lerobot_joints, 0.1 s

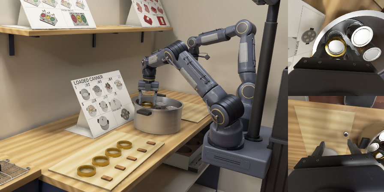R joints -15 13 -29 92 -14 72 -18, 431 -339 232, 0 0 -100, -17 99 0, 76. L joints -22 58 11 63 -28 72 155, 556 -28 125, 0 0 -100, -91 -42 0, 70. Torso joints 537. Base. Camera -241 1505 613, 46 -85 -25, -87 -49 7
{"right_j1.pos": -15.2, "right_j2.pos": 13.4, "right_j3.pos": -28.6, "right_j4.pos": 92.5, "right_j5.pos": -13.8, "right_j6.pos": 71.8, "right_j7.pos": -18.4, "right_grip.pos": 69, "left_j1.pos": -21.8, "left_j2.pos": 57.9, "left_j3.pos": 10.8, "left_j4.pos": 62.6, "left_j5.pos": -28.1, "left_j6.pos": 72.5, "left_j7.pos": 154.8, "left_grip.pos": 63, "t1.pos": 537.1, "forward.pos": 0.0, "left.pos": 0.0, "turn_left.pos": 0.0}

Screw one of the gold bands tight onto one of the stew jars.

{"right_j1.pos": -15.2, "right_j2.pos": 13.5, "right_j3.pos": -28.6, "right_j4.pos": 92.4, "right_j5.pos": -13.7, "right_j6.pos": 71.8, "right_j7.pos": -18.4, "right_grip.pos": 69, "left_j1.pos": -21.2, "left_j2.pos": 58.3, "left_j3.pos": 11.5, "left_j4.pos": 62.9, "left_j5.pos": -28.9, "left_j6.pos": 71.8, "left_j7.pos": 150.7, "left_grip.pos": 52, "t1.pos": 537.1, "forward.pos": 0.0, "left.pos": 0.2, "turn_left.pos": 0.0}
